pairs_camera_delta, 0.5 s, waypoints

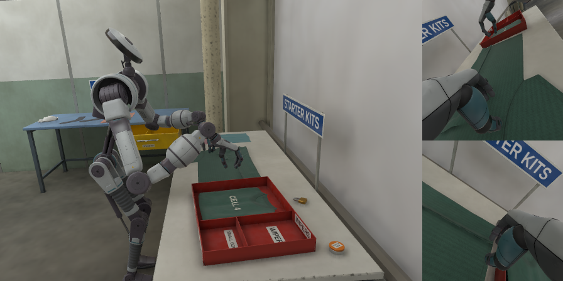R 110 135 1671, 9 95 29, 100 -9 0, 35, tips 21 30 153, 30 85 154, 6 85 154. L -28 62 2144, 5 96 27, -60 -19 78, 56, tips 21 -20 153, 30 -96 154, 6 -96 155. Base. Camera 1539, -4 -96 -29

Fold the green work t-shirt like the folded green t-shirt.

R: position x=+0 y=+0 z=+0 grip=+1 thumb thumb_x=+0 thumb_y=+0 thumb_z=+0 index index_x=+0 index_y=+1 index_z=+0 middle middle_x=+0 middle_y=+0 middle_z=+0 | L: position x=-38 y=-36 z=-9 rotation rx=-0.1 ry=-14.8 rz=-4.2 thumb thumb_x=+0 thumb_y=+0 thumb_z=+0 index index_x=+0 index_y=+0 index_z=+0 | base forward=+0 left=+0 turn_left=+0.0
